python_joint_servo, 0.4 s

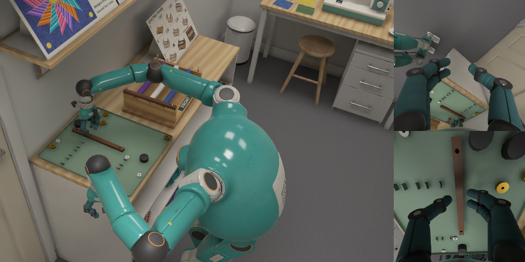R joints 107 40 -86 56 -80 82 -42, 635 -146 60, -1 0 -100, -17 -98 0, 28, tips 0 -23 145, 12 22 146, -12 22 147. L joints 149 107 -113 128 -68 92 76, 348 340 217, 0 0 -100, 87 50 0, 33, tips 0 26 145, 12 -25 146, -12 -25 146. Torso joints 431. Base. Camera -52 1061 1403, 12 -70 -70, -96 -25 8
right.servo_j([1.874, 0.707, -1.501, 0.976, -1.401, 1.434, -0.742])
right.gripper.move(0.028)
right.move_thumb(0.000, -0.023, 0.145)
right.move_index(0.012, 0.022, 0.146)
right.move_middle(-0.012, 0.022, 0.147)
left.servo_j([2.603, 1.875, -1.967, 2.226, -1.180, 1.612, 1.324])
left.gripper.move(0.033)
left.move_thumb(0.000, 0.026, 0.145)
left.move_index(0.012, -0.025, 0.146)
left.move_middle(-0.012, -0.025, 0.146)
torso.move(0.431)
base.move(0.000, 0.000, 0.000)

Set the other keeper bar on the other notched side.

right.servo_j([1.868, 0.712, -1.503, 0.991, -1.409, 1.420, -0.734])
left.gripper.move(0.034)
